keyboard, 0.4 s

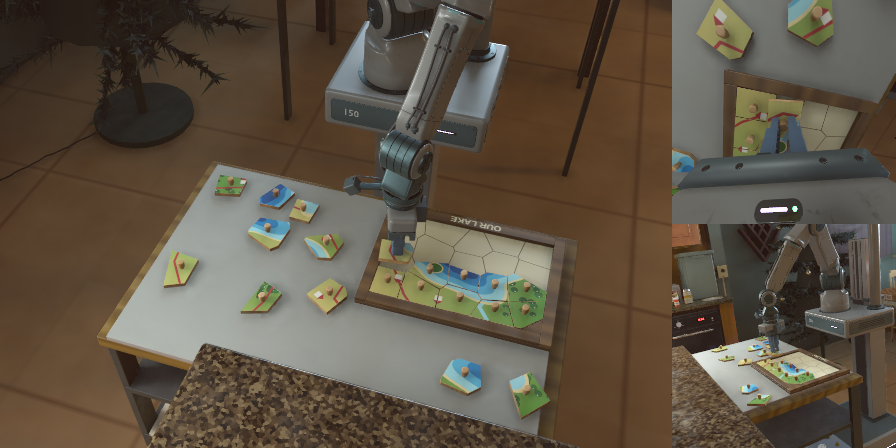R 110 1007 910, -1 100 1, 1 -1 100, 11. Base. Camera 1864, 0 72 69, 100 0 0

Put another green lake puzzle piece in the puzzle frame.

> d3 f15 w5 e6 x11
